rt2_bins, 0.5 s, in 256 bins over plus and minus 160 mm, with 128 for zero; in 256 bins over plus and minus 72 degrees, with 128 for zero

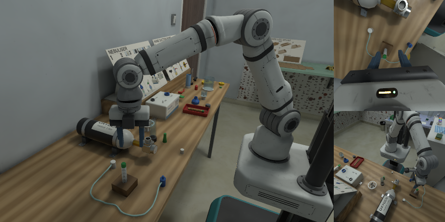R 492 393 157, 0 -1 -100, -89 -45 0, 50. Camera 192 828 532, 35 -82 -45, -91 -41 4

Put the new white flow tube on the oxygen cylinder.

0 131 156 111 128 128 151 138
